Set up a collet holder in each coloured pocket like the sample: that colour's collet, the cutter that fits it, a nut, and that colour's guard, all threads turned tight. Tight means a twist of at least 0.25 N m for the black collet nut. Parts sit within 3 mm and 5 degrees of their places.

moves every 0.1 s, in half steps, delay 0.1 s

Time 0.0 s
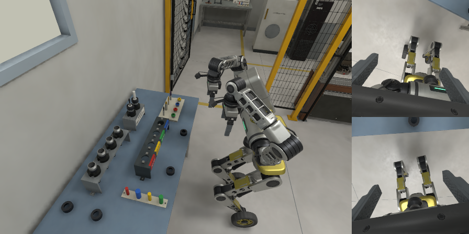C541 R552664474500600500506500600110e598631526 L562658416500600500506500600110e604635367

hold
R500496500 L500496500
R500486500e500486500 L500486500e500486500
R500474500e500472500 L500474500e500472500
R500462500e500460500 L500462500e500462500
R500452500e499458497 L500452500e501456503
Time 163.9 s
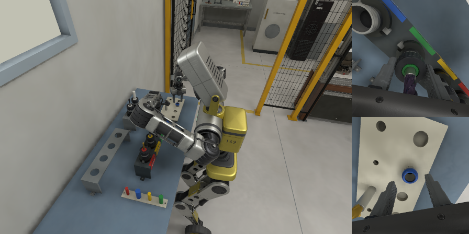C541 R510732561500600500596500529052e582666559 L475707463500600500535500406050e471627396

L500500500500552500500
L500500500500580500500
L500500500500602500500
L500500500500612500500
L500500500500614500500
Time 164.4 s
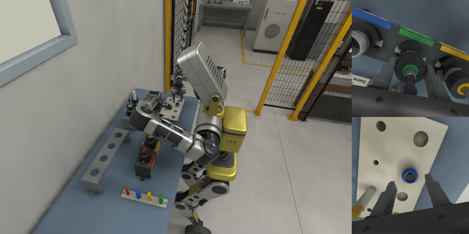C541 R510732561500600500596500529052e582666559 L475707463500600500481500402050e469631395

L500500500498614499500
L500500500498614499500
L500500500500614500500e493518496
L500500500500614500500
L500500500500614500500
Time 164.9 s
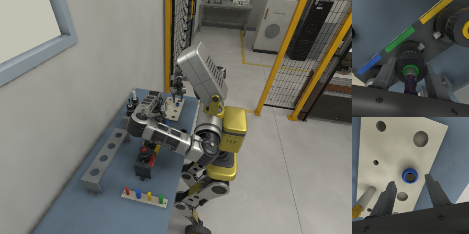C541 R510732561500600500596500529052e582666559 L475707463500600500406500467050e466637394

L500500500500614500500
L500500500498614499500
L500500500498614499500
L500500500498614499500e497512498
L500500500499614497500
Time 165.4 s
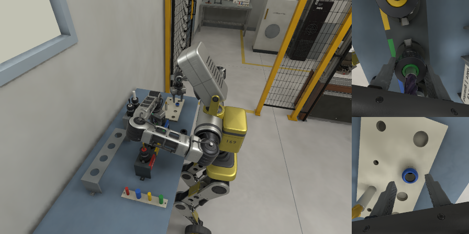C541 R510732561500600500596500529052e582666559 L475707463499600500424500565050e464643393

L500500500499614497500
L500500500498614499500
L500500500500614500500
L499500502500614500500
L499500502500614500500e499506502
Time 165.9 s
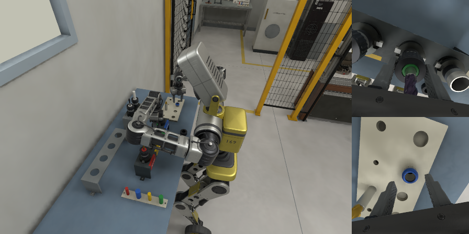C541 R510732561500600500596500529052e582666559 L475707463500600500518500598050e463647392

L499500502500612500500
L500500500500594500500
L500500500500570500500
L500500500500550500500
L501500498500538500500
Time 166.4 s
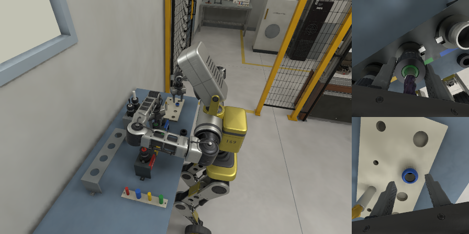C541 R510732561500600500596500529052e582666559 L475707464500600500587500550050e463649392

L501500498500526500500
L500500500500516500500
L500500500500510500500
hold
hold
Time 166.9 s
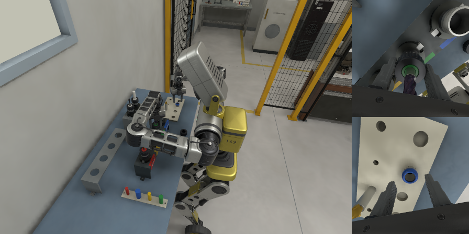C541 R510732561500600500596500529052e582666559 L475707464500600500595500531049e462650392

L500500500500504500513
hold
hold
hold
hold
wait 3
